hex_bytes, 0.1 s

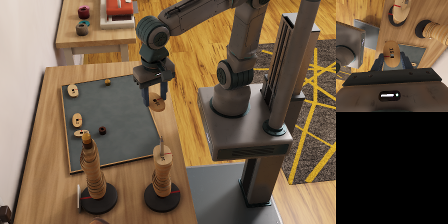R -35 698 824, 0 100 1, -87 1 -49, 47. Base. Camera 1014, 0 67 74, 100 -1 0

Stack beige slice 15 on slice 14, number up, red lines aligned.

8AD8127FF7FD80A8E69C5800800800
